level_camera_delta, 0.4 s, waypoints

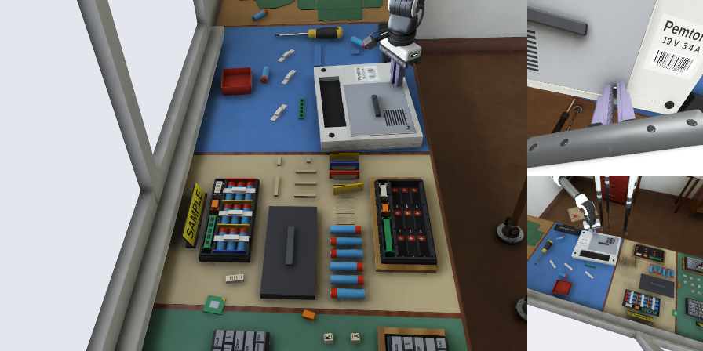R 289 865 1235, 0 100 0, -45 0 89, 8. Base. Camera 1679, -5 69 72, 100 8 0

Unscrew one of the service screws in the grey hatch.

R499498499501467501492
